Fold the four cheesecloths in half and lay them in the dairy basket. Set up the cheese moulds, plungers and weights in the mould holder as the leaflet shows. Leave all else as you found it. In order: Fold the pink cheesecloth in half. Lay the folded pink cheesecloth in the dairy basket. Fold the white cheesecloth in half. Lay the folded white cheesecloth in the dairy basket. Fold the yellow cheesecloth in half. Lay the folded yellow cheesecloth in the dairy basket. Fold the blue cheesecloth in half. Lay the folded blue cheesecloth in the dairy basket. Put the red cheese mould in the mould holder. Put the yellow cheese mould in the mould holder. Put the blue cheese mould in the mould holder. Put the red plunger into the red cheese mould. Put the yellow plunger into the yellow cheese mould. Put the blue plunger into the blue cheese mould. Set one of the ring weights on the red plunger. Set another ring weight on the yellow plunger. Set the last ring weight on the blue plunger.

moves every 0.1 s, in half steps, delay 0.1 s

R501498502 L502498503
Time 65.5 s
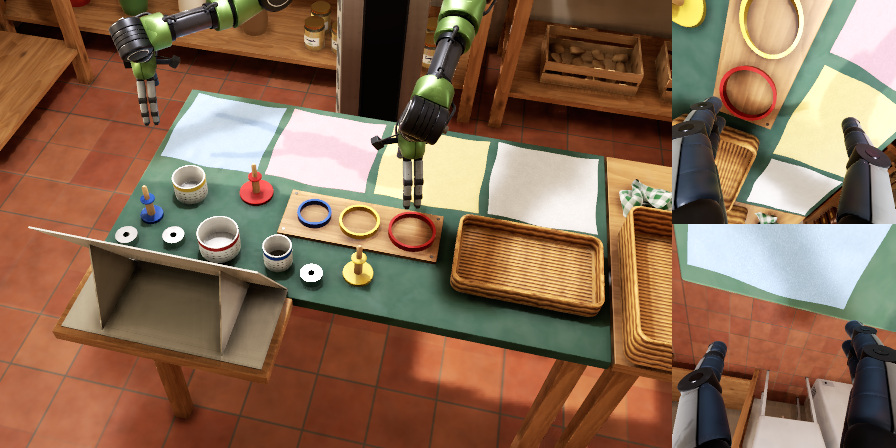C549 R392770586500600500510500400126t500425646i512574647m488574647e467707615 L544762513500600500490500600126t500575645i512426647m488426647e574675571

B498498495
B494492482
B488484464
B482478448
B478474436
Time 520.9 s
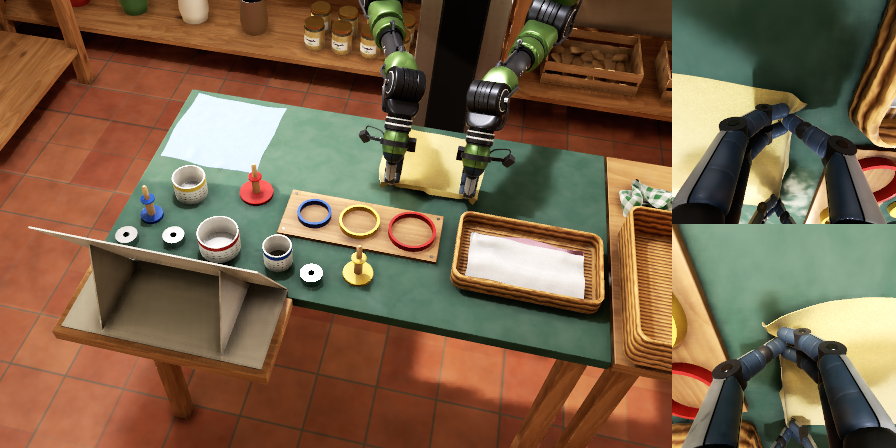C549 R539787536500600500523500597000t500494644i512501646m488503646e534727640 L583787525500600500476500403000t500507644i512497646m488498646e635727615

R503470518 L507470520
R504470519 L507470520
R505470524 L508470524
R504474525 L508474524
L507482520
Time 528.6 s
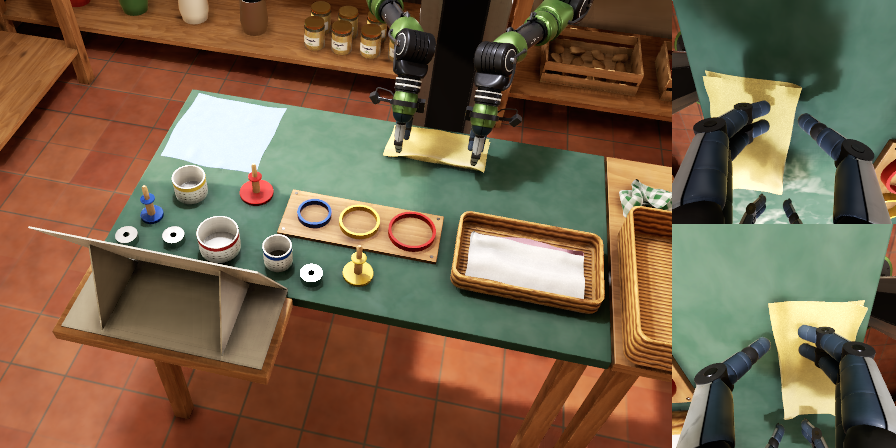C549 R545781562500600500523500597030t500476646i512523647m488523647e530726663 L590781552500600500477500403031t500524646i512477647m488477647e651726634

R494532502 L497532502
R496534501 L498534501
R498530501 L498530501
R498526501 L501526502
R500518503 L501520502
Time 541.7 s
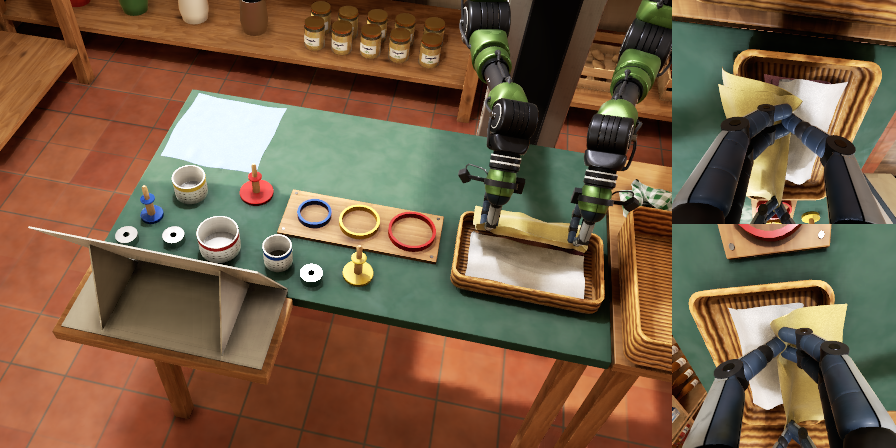C549 R587772488499600495523505597000t500493645i512503646m488503646e591718595 L632772477499600495476495403000t500506644i512500645m488501645e678718574

R492524466 L493524465
R492522469 L493522468
R493520470 L494522469
R494518475 L495520474
R495516476 L495516476
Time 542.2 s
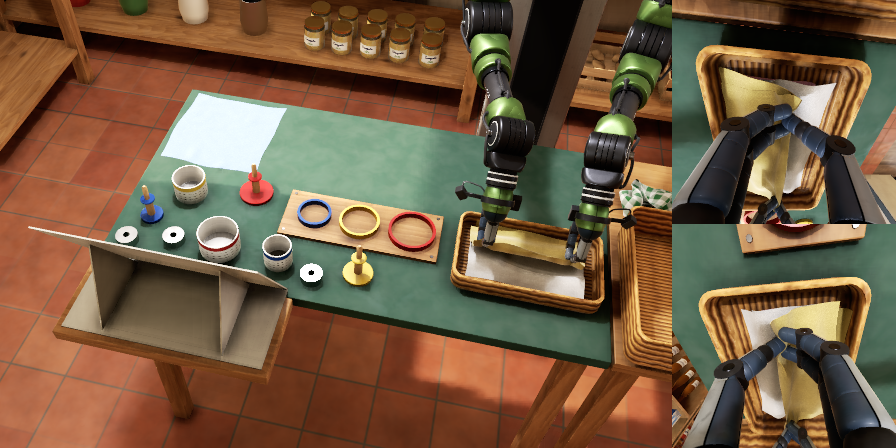C549 R585777481499600495523505597000t500493645i512503646m488503646e590715588 L630777470499600495477495403000t500506644i512500645m488501645e675714567

R496516481 L496514481
R494512482 L497512482
R495512486 L498512487
R496508488 L498510487t500475482
R497506490 L497506490t500480486i500516490m500516490
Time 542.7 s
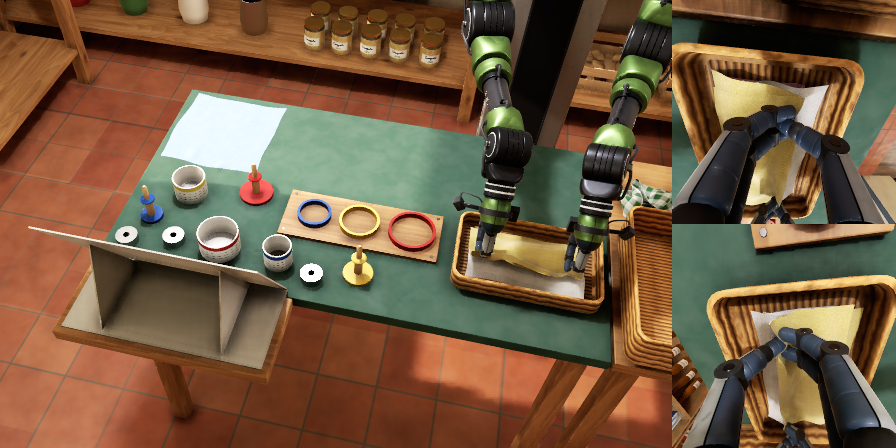C549 R584780477499600495523505597000t500493645i512503646m488503646e590711583 L629780466499600495477495403000t500497640i512504642m488507642e673711563

R500504493 L498504494t500483488m500514491
hold
Li500515491
R501498502 Lt500482487
hold
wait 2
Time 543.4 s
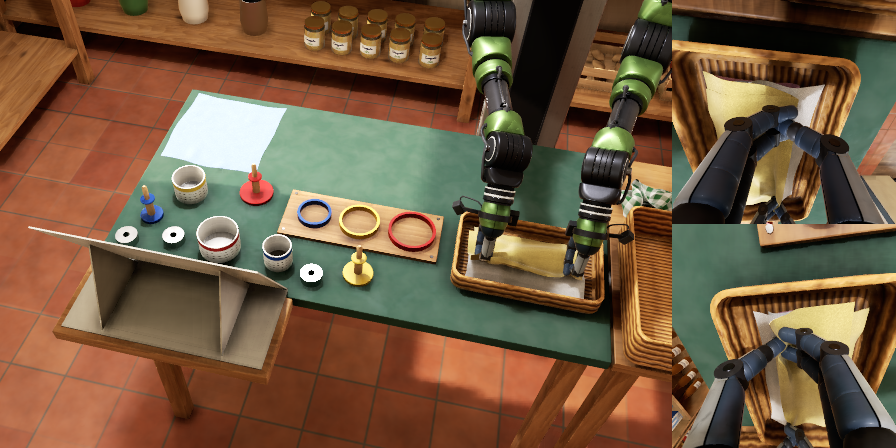C549 R584781475499600495523505597000t500493645i512503646m488503646e590710581 L629781465499600495477495403000t500496639i512506641m488508641e673710561

Lt500492496i500506497m500503497
Lt500496498i500502499m500500499
Lt500486491i500511494m500511494
Lt500481485i500515490m500516490
Lt500481486i500516490m500516490
Lm500515490
Li500515491
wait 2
Lt500496498i500503499m500500499
Lt500499500i500500501m500497501
Lt500490494i500508496m500508496
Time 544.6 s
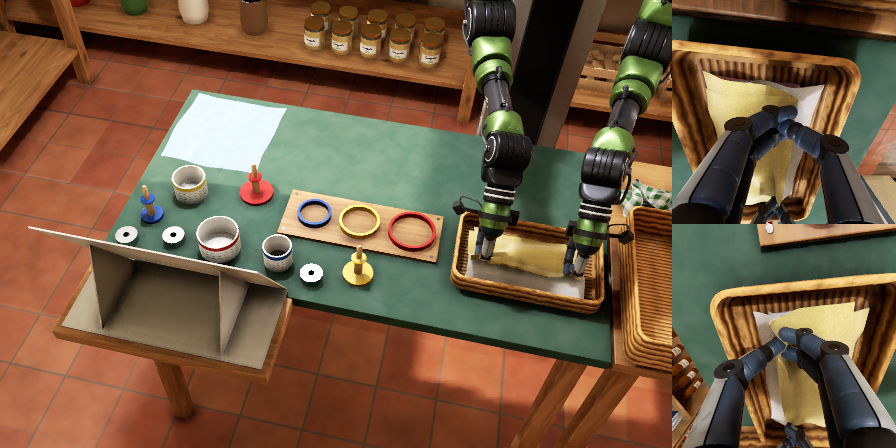C549 R584781475499600495523505597000t500493645i512503646m488503646e590710581 L629781465499600495477495403000t500497640i512505642m488507642e673710561

Lt500481485i500515490m500517490
hold
Lt500481486i500516490
Lt500482487i500515491
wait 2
Lt500496498i500502499m500500499
Lt500499500i500499501m500497501
Lt500493496i500505498m500506498
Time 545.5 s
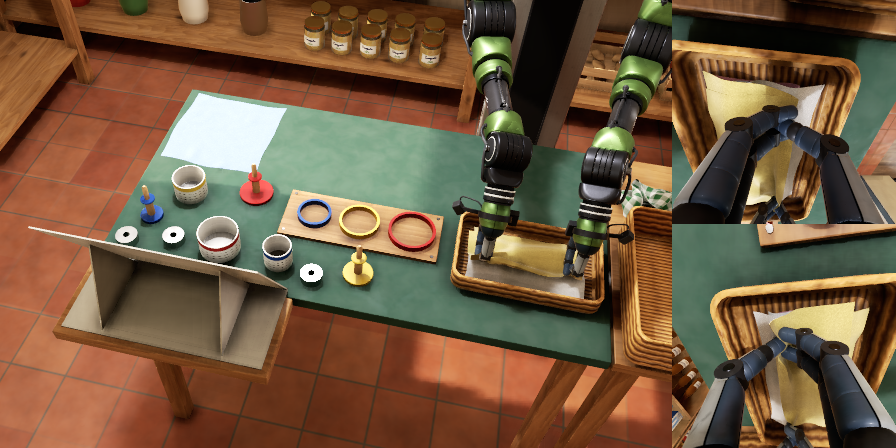C549 R584781475499600495523505597000t500493645i512503646m488503646e590710581 L629781465499600495477495403000t500496640i512505642m488508642e673710561

Lt500482487i500514492m500516491
Lt500480485i500516490m500517489
Lm500516489
Lt500481486
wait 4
Lt500499500i500499501m500496501
Lt500502501i500497502m500495502
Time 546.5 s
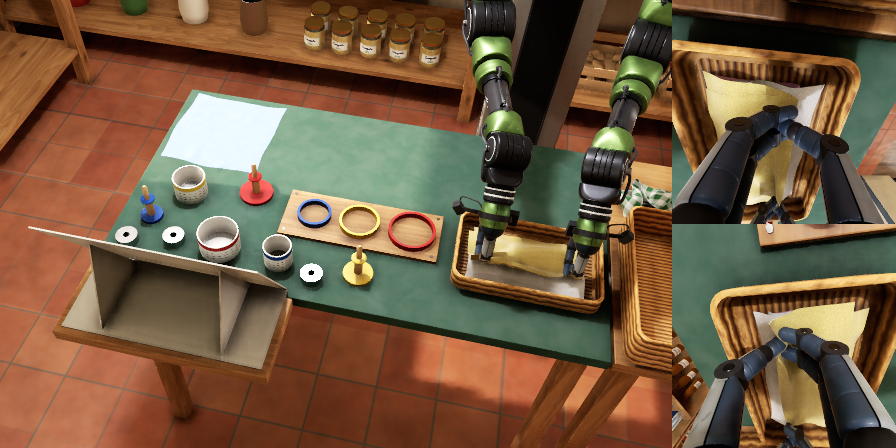C549 R584781475499600495523505597000t500493645i512503646m488503646e590710581 L629781465499600495477495403000t500496639i512506642m488509642e673710561

Lt500491494i500507496m500508496
Rt500533477 Lt500481486i500515491m500517490
Rt500528481i500481488m500480488 L500498500t500485489i500510493m500511493
R499498498t500510492i500497496m500497496 L500498497t500503499i500494500m500493500
R499498496t500489499i500515500m500515500 L499498496t500522505i500477504m500474504
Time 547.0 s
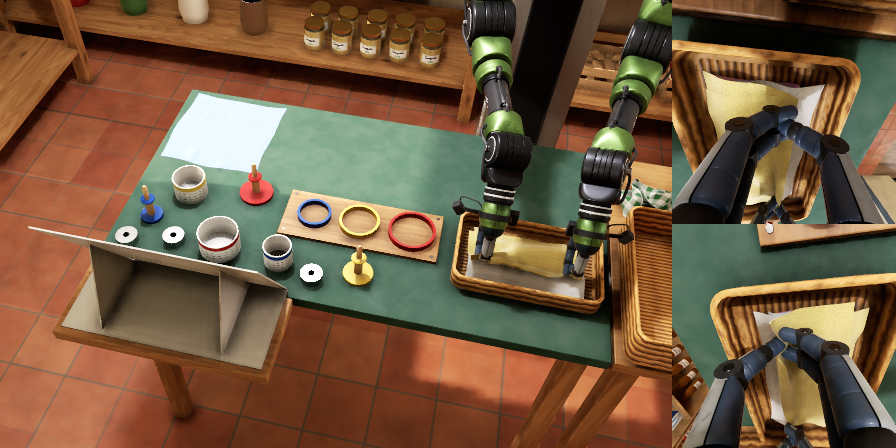C549 R584781475499600495523505597000t500493645i512503645m488503646e590710581 L629781465499600495477495403000t500496639i512505642m488508642e673710561

R498498494t500483501i500519502m500520502 L500498493t500527506i500477505m500477504
R498498494t500480502i500521502m500521502 Li500476506m500477506
R498498494t500489501i500511501m500511501 L499498496t500525507i500477506m500474507
Rt500497500i500504500m500503500 L499498496t500511502m500484503
R499496496i500499500 L499498496t500503501m500492501
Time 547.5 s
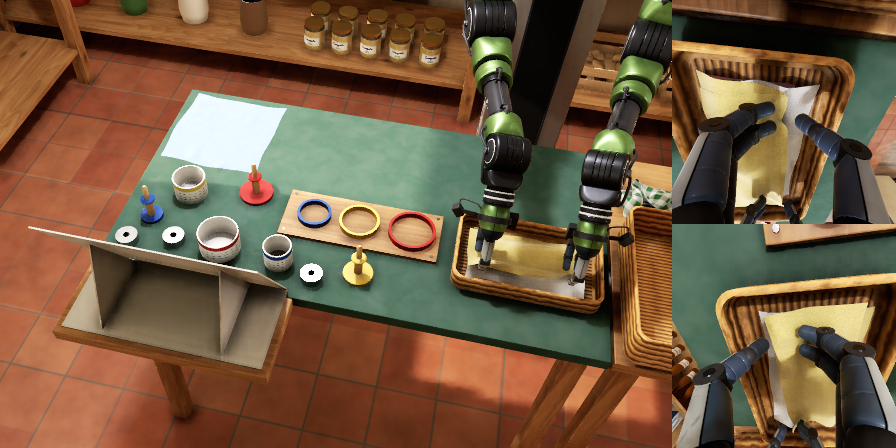C549 R583781474499600495523505597032t500475645i512524646m488524647e590709579 L628781463499600495477495403025t500523645i512480646m488482646e672709559

Ri500499500 L499496496
R499496496
R499494498 L500492497
R499488498 L500488500
R501480502 L500480500
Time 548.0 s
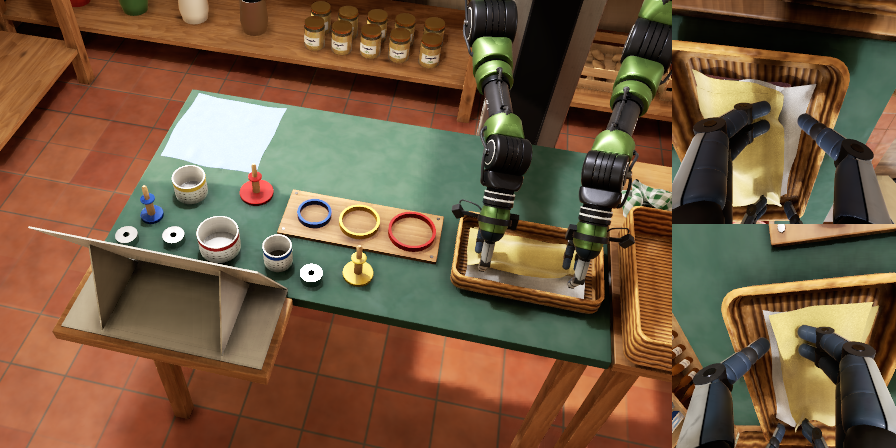C549 R583781473499600495523505597031t500476645i512523646m488523647e590708578 L628781462499600495477495403030t500524646i512477647m488477646e671708558

R501474502 L501474502
R502466509 L502466509
R504460519 L504460519
R508454534 L507454532
R512452549503500500500 L511452547503500500500
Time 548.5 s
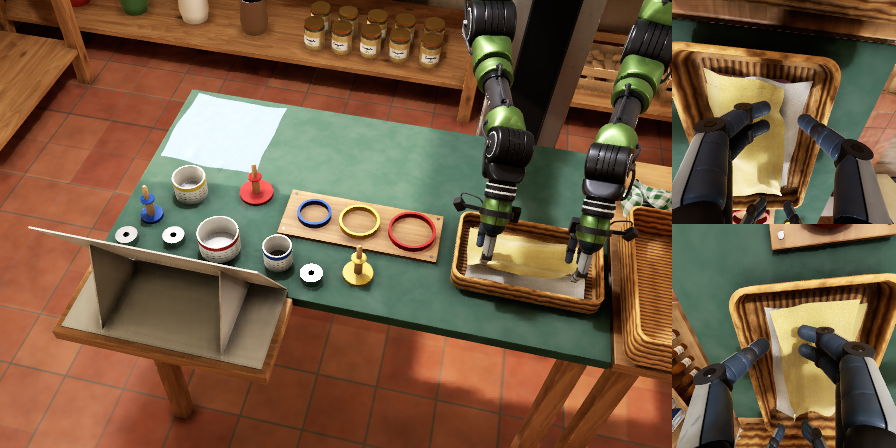C549 R583776473499600495523505597031t500476645i512523646m488523647e590709580 L628776462499600495477495403030t500524646i512477647m488477646e672709559

R515456559 L515456559
R515464566 L515464566
R516472571 L517472572
R518476577502500499500 L518476577502500499500
R520480583503500498500 L520480583503500498500
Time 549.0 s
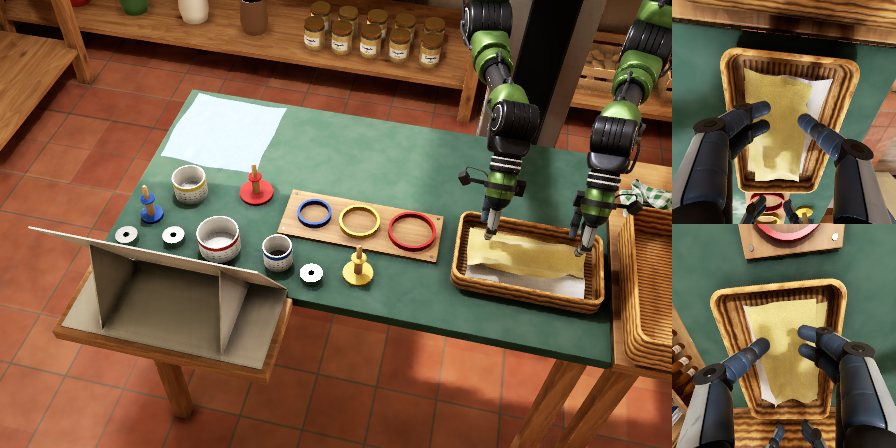C549 R586768484499600496523505597030t500476645i512523646m488523647e591716590 L631768473499600496477496403030t500524646i512477647m488477646e676716569

R521482587 L522482586
R521486592 L524486592
R524488595503500500500 L524488595
R523492598 L522492599503500500500
R525494599503500500500 L523494600
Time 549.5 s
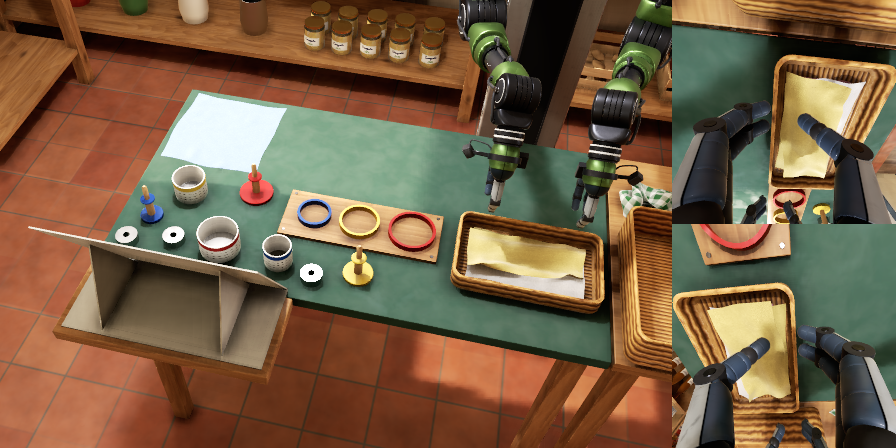C549 R590765500500600496523503597030t500476645i512523646m488523647e591722605 L635765490500600497477497403030t500524646i512477647m488477646e682722583

R519496581 L520496583
R513496553
L506498525
hold
L501500502
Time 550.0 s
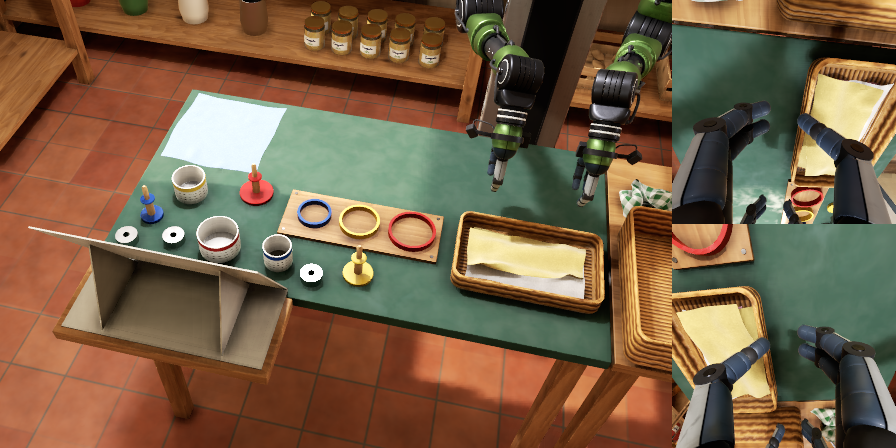C549 R593764514500600497523503597030t500476645i512523646m488523647e592726617 L638764504499600497477497403030t500524646i512477647m488477646e688726594

hold
hold
hold
hold
R501498504
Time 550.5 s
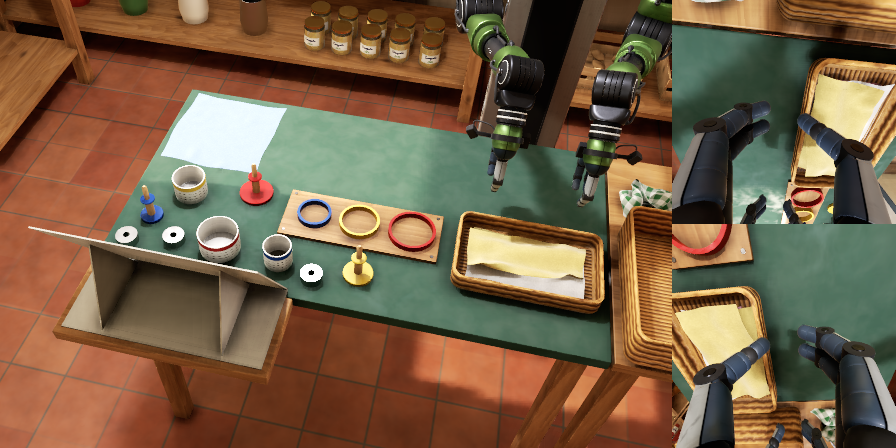C549 R593764514500600498523502597030t500476645i512523646m488523647e592726617 L638764504499600498477498403030t500524646i512477647m488477646e688726594

hold
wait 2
R500498500 L500500500
R498500484 L493500488
R495502464 L486504471502500499500
R491506439502500499500 L477506450
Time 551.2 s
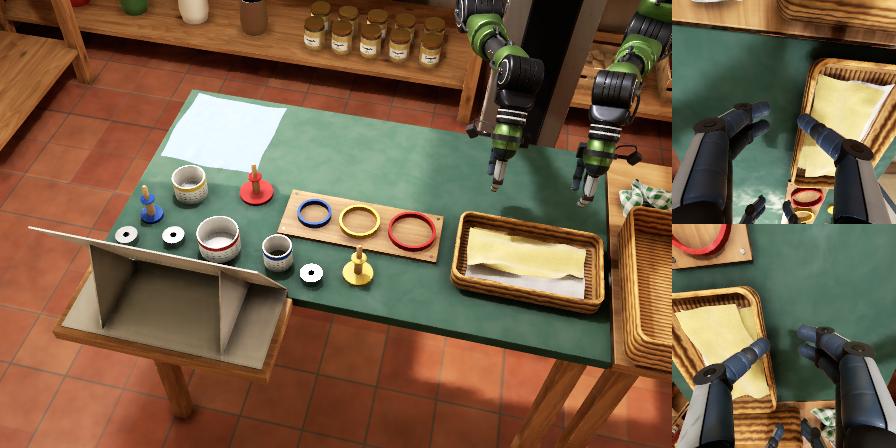C549 R593764514500600498523502597030t500476645i512523646m488523647e592726617 L638764503499600498477498403030t500524646i512477647m488477646e688726593

R488510424 L471510434
R485514414 L467514427
R485516411 L465516427
R487518412500500500500 L465518427500500500500
R489520416500500500500 L468520431
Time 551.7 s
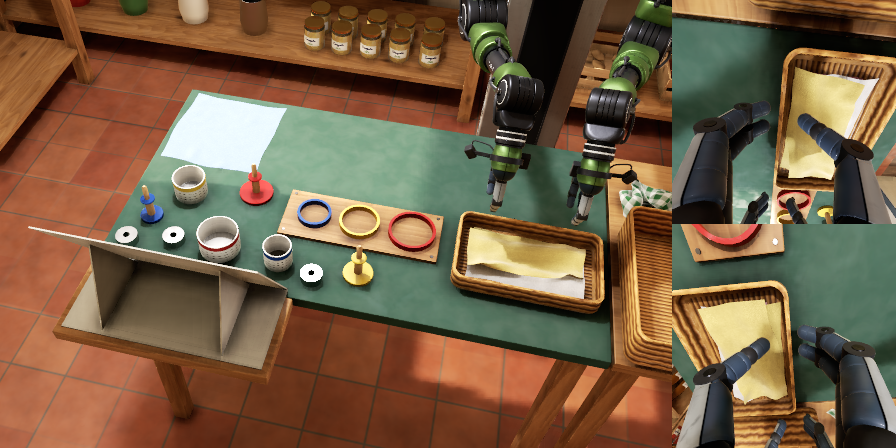C549 R591766500500600499523501597030t500476645i512523646m488523647e592722603 L632767491500600499477499403030t500524646i512477647m488477646e681722582

R490524427 L473524438
R491528439500500500500 L477528447500500500500
R492530456 L484530459
R493532468 L490530473
R494532479 L494532482
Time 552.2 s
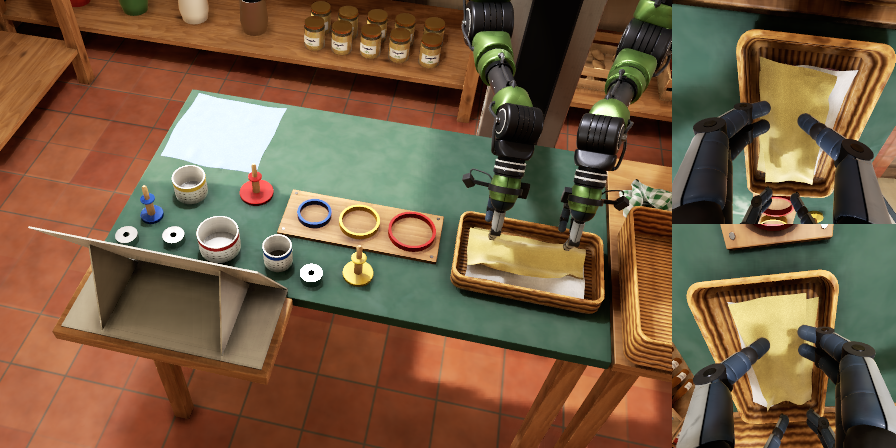C549 R589772485500600500523500597030t500476645i512523646m488523647e591715589 L627772479501600500477500403030t500524646i512477647m488477646e675716571

R496534485 L498534487
R498534491 L498536491
R500534493 L500534493
R500530497 L499530496
R500526500 L500526500
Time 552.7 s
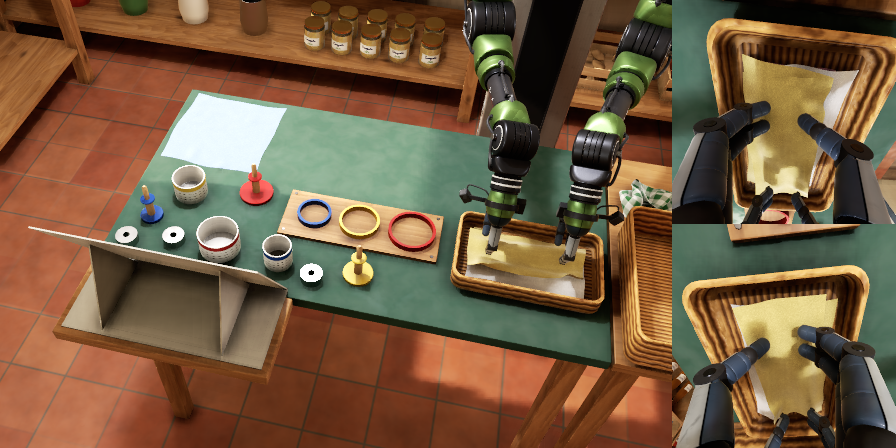C549 R588779482500600500523500597030t500476645i512523646m488523647e591713585 L626779476501600500477500403030t500524646i512477647m488477646e673714568

hold
R500508503 L500508503
hold
hold
L501498502
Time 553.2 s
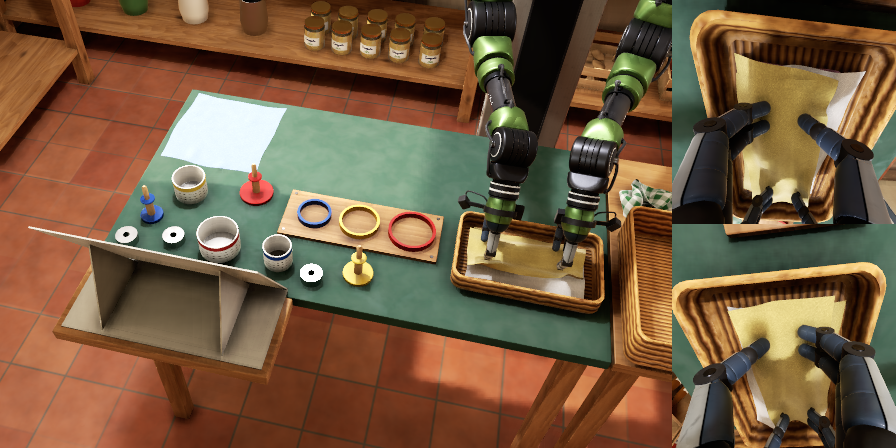C549 R588782481500600500523500597030t500476645i512523646m488523647e591712585 L626782475500600500477500403030t500524646i512477647m488477646e673714567

R501498502
hold
hold
R501498502
hold
R500498500
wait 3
R504500505 L504500502
R506500508 L504502502
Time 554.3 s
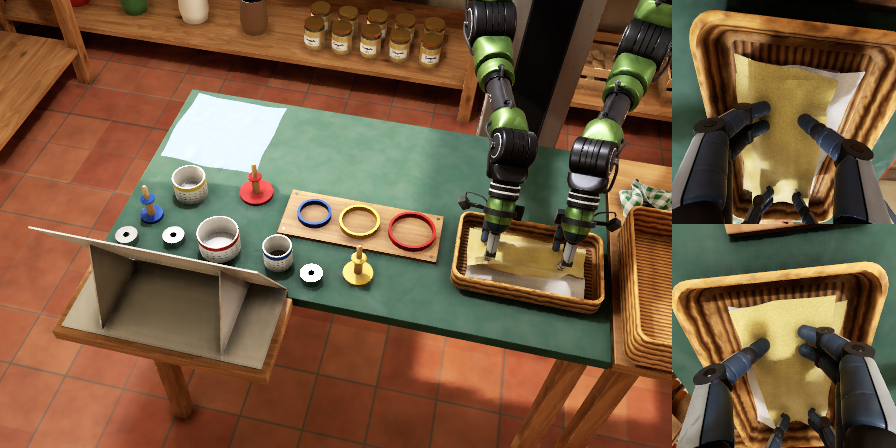C549 R588782481500600500523500597030t500476645i512523646m488523647e591712584 L626782475500600500477500403030t500524646i512477647m488477646e673714567

R509502508 L507502502
R510500510 L507500502
R510500510 L508500501
R508498511 L508498501
R508498511 L508498501
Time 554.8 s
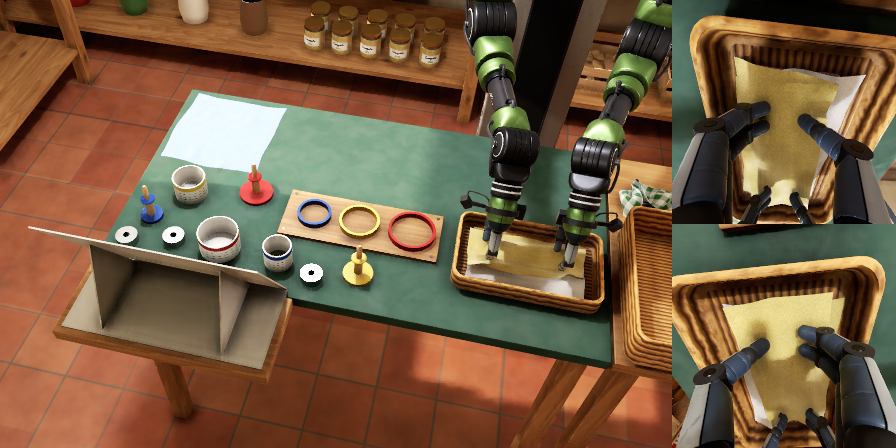C549 R589783482500600500523500597030t500476645i512523646m488523647e592713586 L627783475500600500477500403030t500524646i512477647m488477646e673714567

R507498510 L507498502
R509498508 L507498502
R509498508 L507498502
hold
R505498506 L504498502
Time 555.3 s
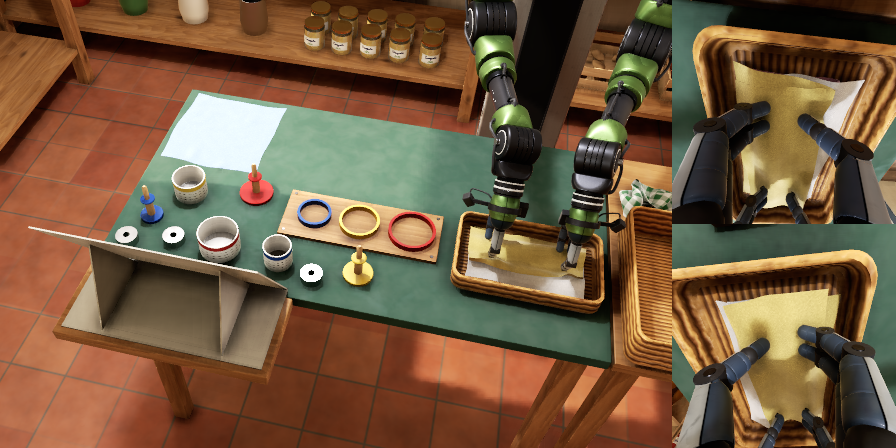C549 R591783484500600499523500597030t500476645i512523646m488523647e592714587 L628783475500600500477500403030t500524646i512477647m488477646e674714567

hold
hold
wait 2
L501502502
R501498502 L503506500
R503498500 L504508502
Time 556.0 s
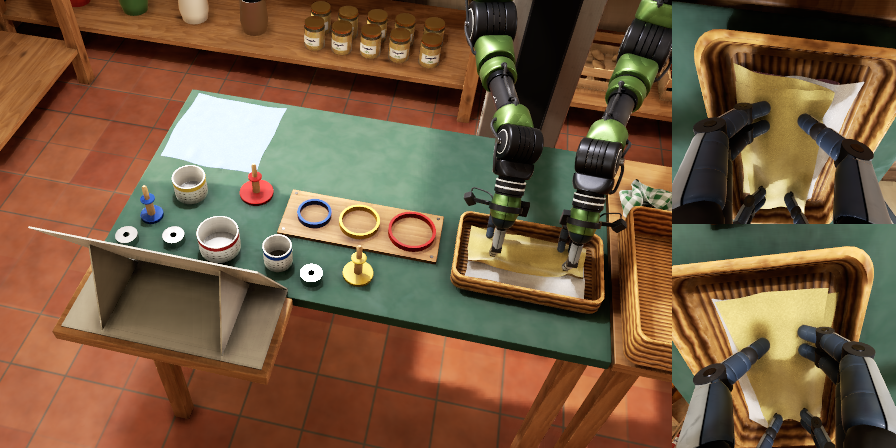C549 R591783484500600500523500597030t500476645i512523646m488523647e592714588 L629783475500600500477500403030t500524646i512477647m488477646e674714568

R506498501 L506504501
R507498500 L508502501
R508498501 L510500500
R508498501 L512498499
R508498501 L512498499
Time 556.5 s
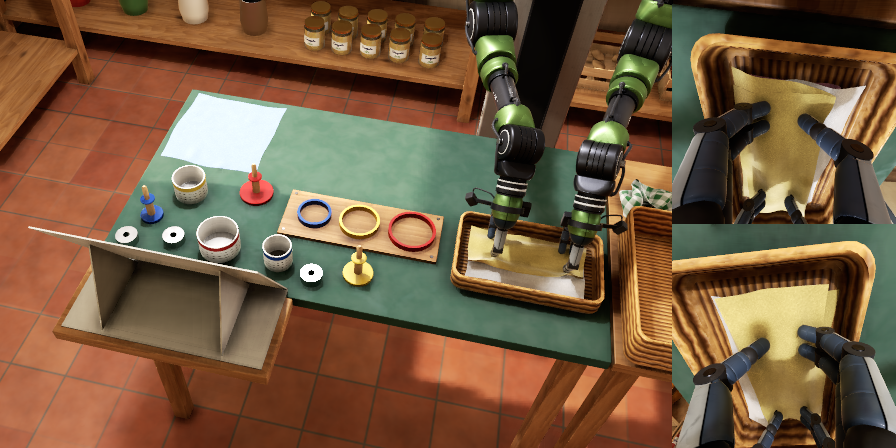C549 R592783484500600500523500597030t500476645i512523646m488523647e593714587 L630784475500600500477500403030t500524646i512477647m488477646e675714567

L510498500
R506498501 L508496501
R504492502 L506490501
R502484503 L504480502
R501472504 L501466504
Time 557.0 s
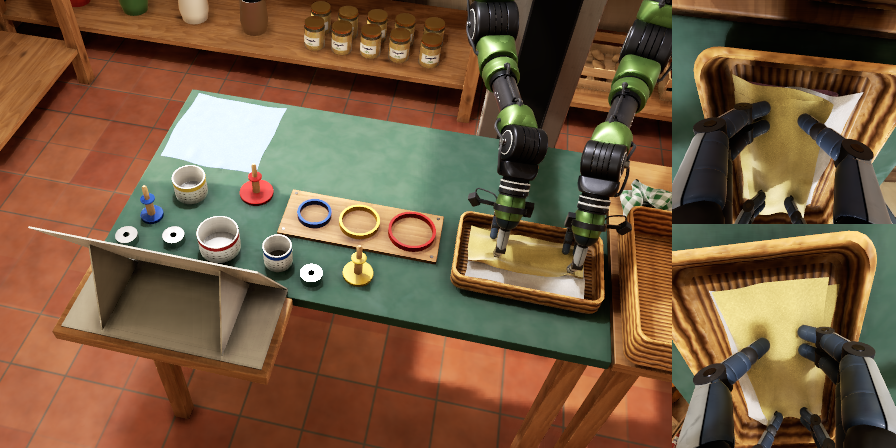C549 R593782484500600500523500597030t500476645i512523646m488523647e593714587 L632784474501600500477500403030t500524646i512477647m488477646e676715568

R499464506 L500456507
R499458508 L500450510
R498456514 L504452515
R495454526 L506452525
R492454539 L508454537
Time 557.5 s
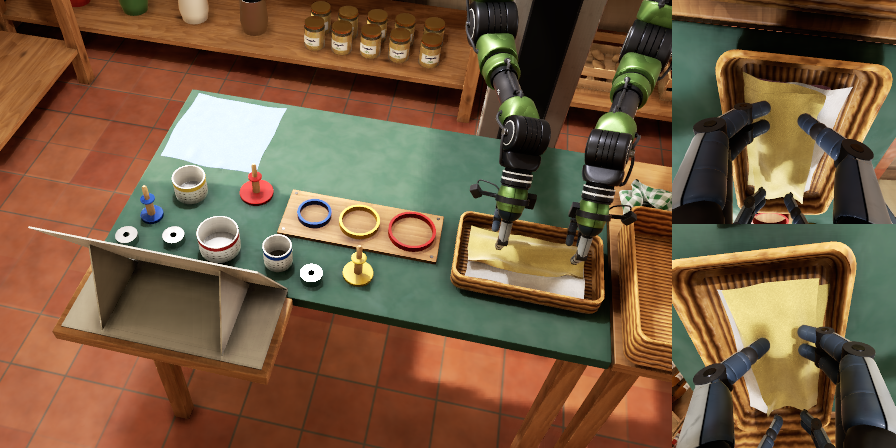C549 R593776485500600499523500597030t500476645i512523646m488523647e593715589 L632776475500600499477500403030t500524646i512477647m488477646e676716569

R492456549 L509456546
R494460555 L511460552
R496464558 L511464554
R499468561 L513468558
R501472564 L514472562
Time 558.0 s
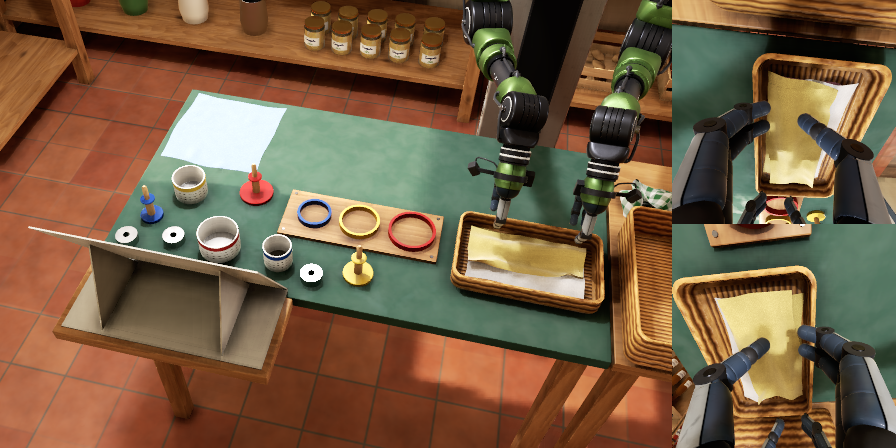C549 R592769492500600499523501597030t500476645i512523646m488523647e592719597 L633769482500600499477499403030t500524646i512477647m488477646e679720576

R503474568 L514474565
R505476574 L515476569
R506478578 L517480575
R509482581 L519482578
R510486580 L519486578
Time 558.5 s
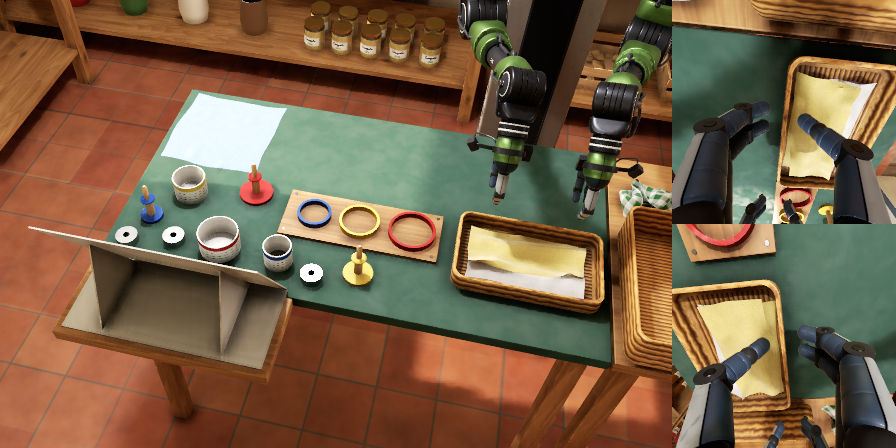C549 R593763506500600499523501597030t500476645i512523646m488523647e592724609 L636763496500600499477499403030t500524646i512477647m488477646e684724586

R509490561 L515490559
L509494536
hold
L501500504
hold
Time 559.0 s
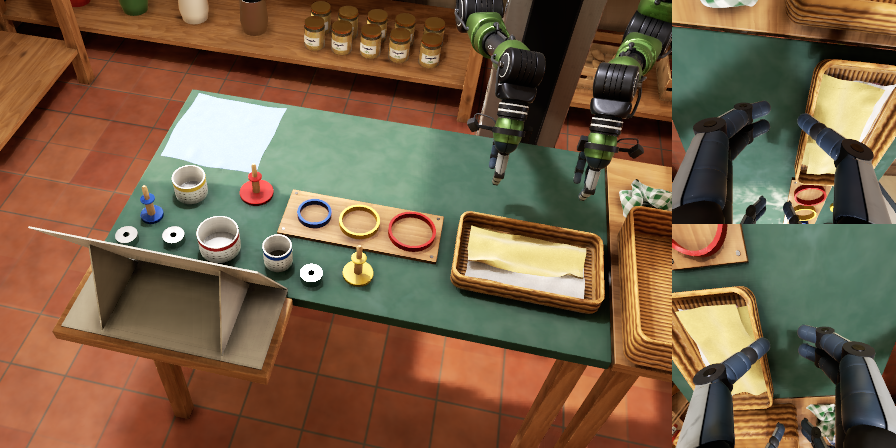C549 R594761517500600499523501597030t500476645i512523646m488523647e592726618 L639761506500600499477499403030t500524646i512477647m488477646e688726594

hold
hold
B500497500
B500492500
B500486500
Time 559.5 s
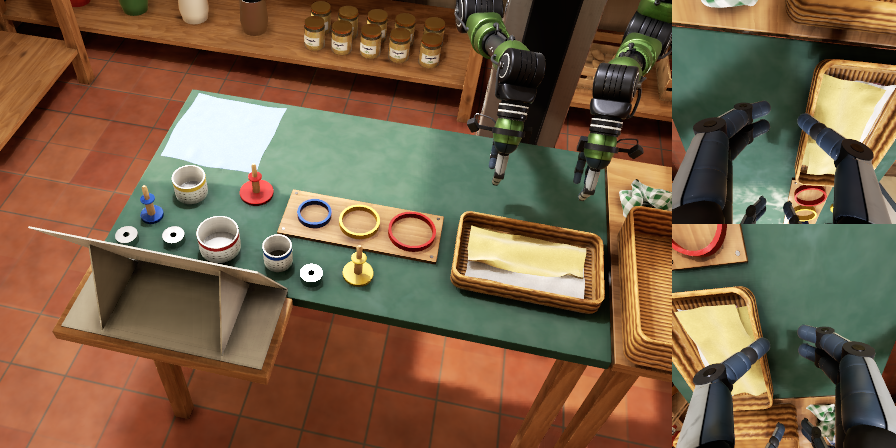C549 R594761517500600500523500597030t500476645i512523646m488523647e592726618 L639762506500600500477500403030t500524646i512477647m488477646e688726594

B500480500
L494498502500500500500 B500474500
B500468500
B500463500
B500458500
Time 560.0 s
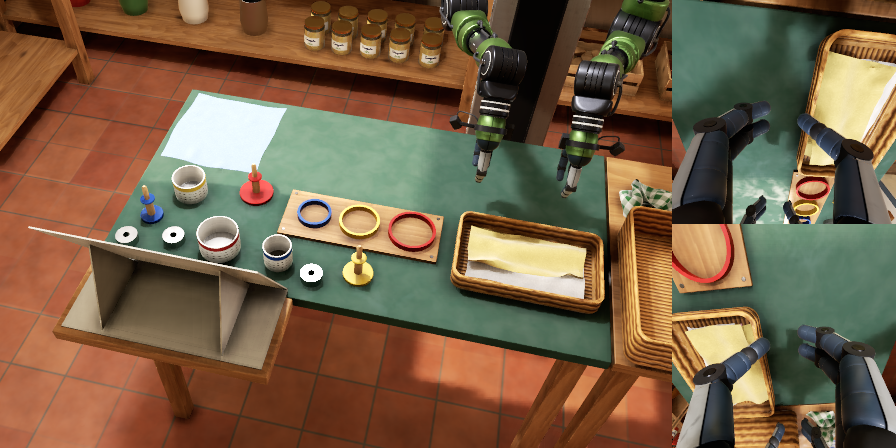C549 R583761519500600500523500597030t500476645i512523646m488523647e581726621 L628762509500600500477500403030t500524646i512477647m488477646e677726597

B500454500
B500449500
B500444500
B500440500
B500437499
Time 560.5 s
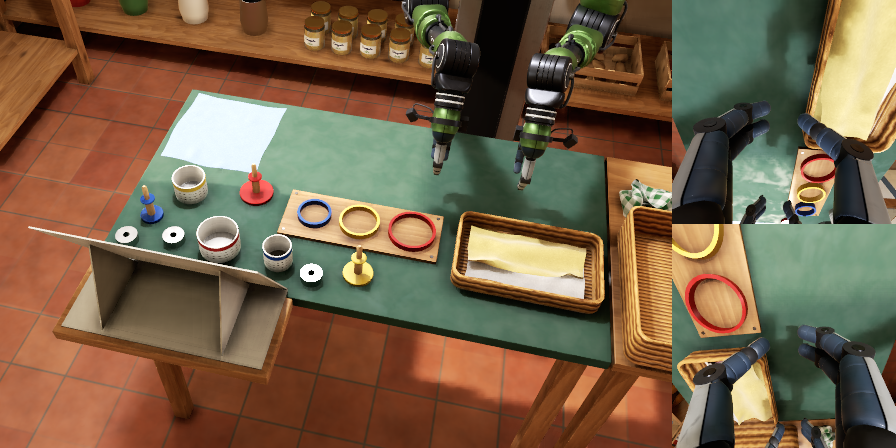C549 R562761524500600500523500597030t500476645i512523646m488523647e557726627 L607762514500600500477500403030t500524646i512477647m488477646e653726603

B500434499
B500431500
B500429500
B500427500
B501426500
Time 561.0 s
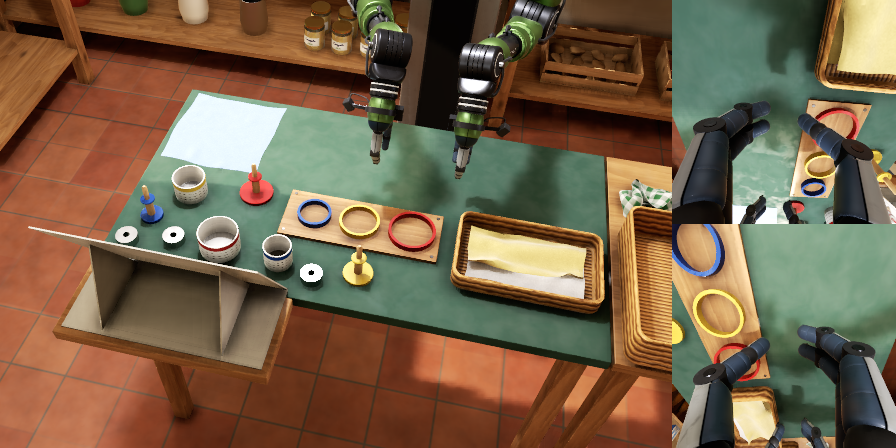C549 R526761533500600500523500597030t500476645i512523646m488523647e524726635 L570762523500600500477500403030t500524646i512477647m488477646e620726611

B501425500
B500425499
B500425499
B500425500
B500426500
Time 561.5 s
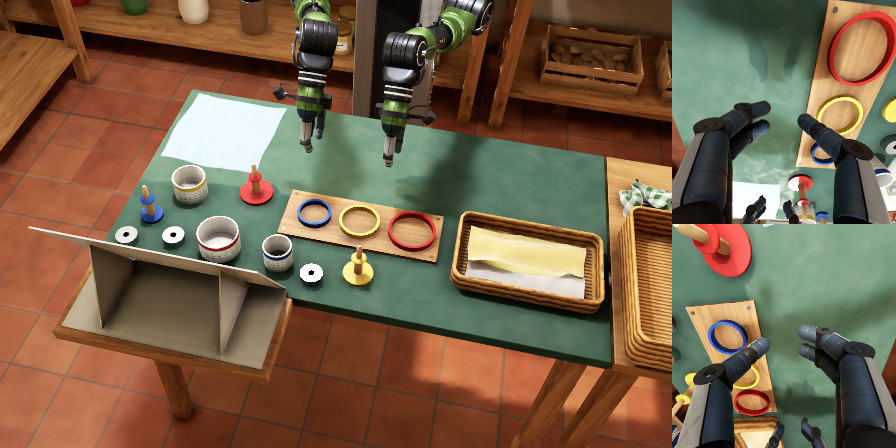C549 R488761543500600500523500597030t500476645i512523646m488523647e486726644 L532762532500600500476500403030t500524646i512477647m488477646e582726620

B500428500
B500431500
B500433500
B500436500
B500439500
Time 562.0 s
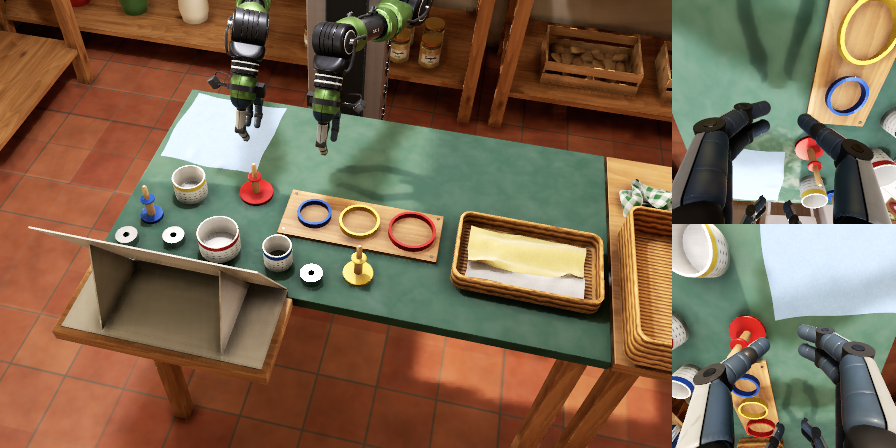C549 R452761552500600500523500597030t500476645i512523646m488523647e450726653 L497762541500600500476500403030t500524646i512477647m488477646e547726629

B500443500
B500447499
B500452499
B500456500
B500461500
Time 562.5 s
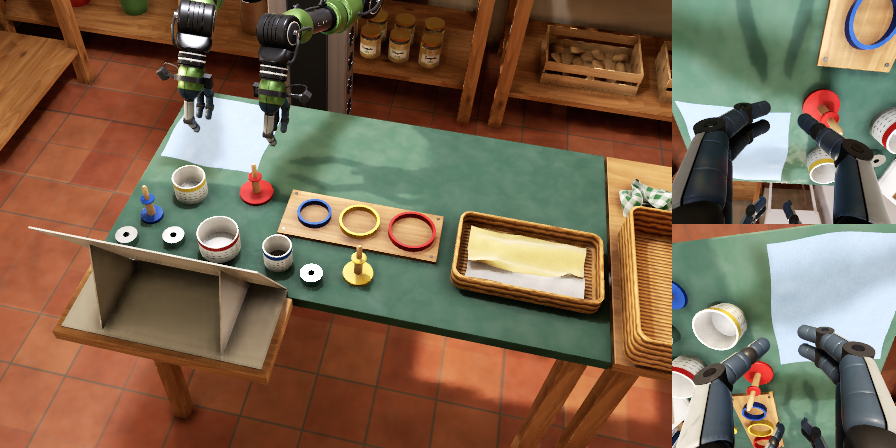C549 R424761559500600500524500597030t500476645i512523646m488523647e423726660 L468761548500600500476500403030t500524646i512477647m488477646e519726636

B500467500
B500473500
B500478500
B500484500
B500490500
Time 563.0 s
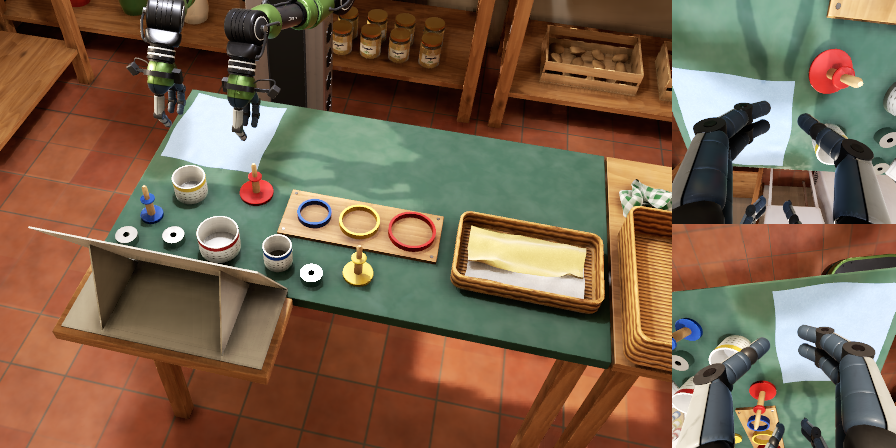C549 R408761563500600500523500597030t500476645i512523646m488523647e407726664 L453761552500600500476500403030t500524646i512477647m488477646e503726640

hold
hold
hold
R503508500t500498500i500502500m500502500 L503510500t500502500i500498500m500498500
R501520502 L501520502
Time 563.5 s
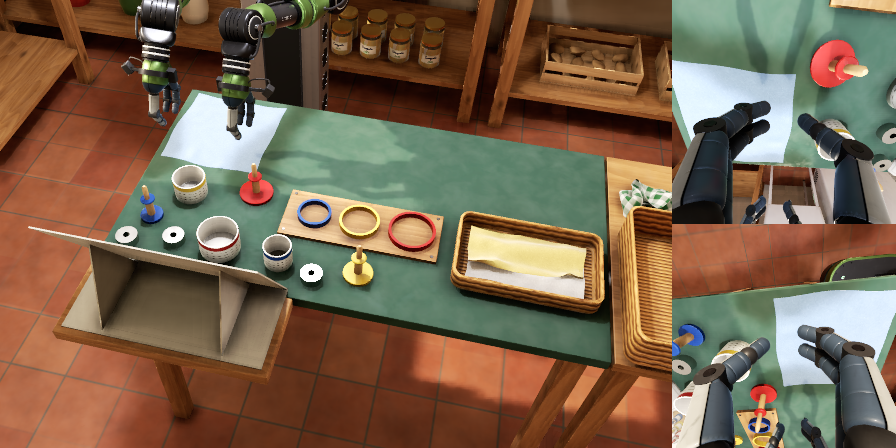C549 R406761563500600500523500597030t500476645i512523646m488523647e404726664 L451762552500600500476500403030t500524646i512477647m488477646e500726640

R501536502 L500534500
R501544502 L500542500
R503552500 L502550499
R503554500 L503554498
R503558500 L504558499
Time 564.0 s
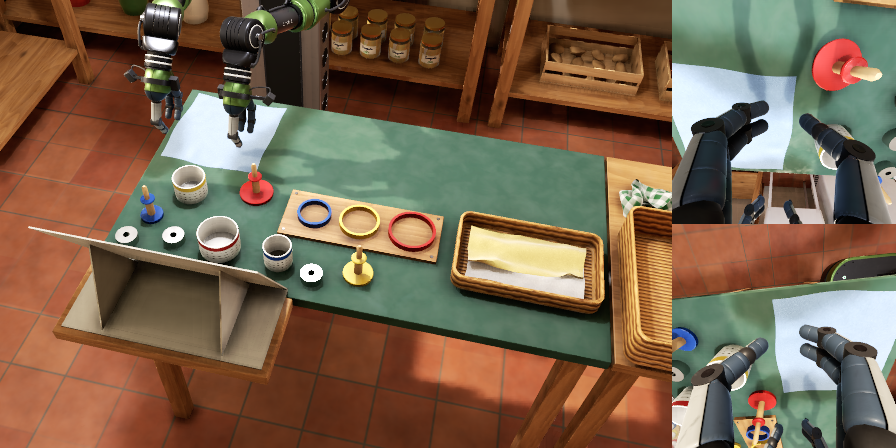C549 R406767563500600500524500597034t500474645i512525646m488525647e404726665 L451767552500600500476500403034t500526646i512475647m488475646e501726641

R503558500 L503558500500498500500
R501558502500500500500 L501558502
R501556502 L501554502
R500552503 L501552502
R501548502 L501546502
